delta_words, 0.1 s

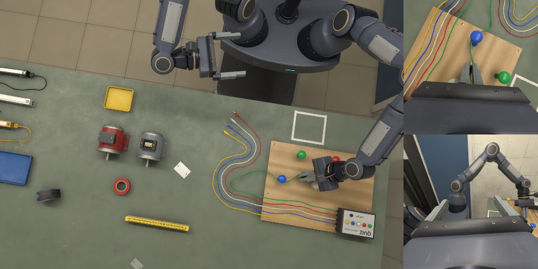R 102 905 371, 99 7 10, 10 -5 -99, 110. L 360 1180 18, -50 86 -10, -19 1 98, 6. Base. Camera 2056, -1 99 15, 100 1 0

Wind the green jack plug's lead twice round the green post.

R right 0 tipaway 0 L right 31 down 7 away 43 ccw 6 close 6 B500500500
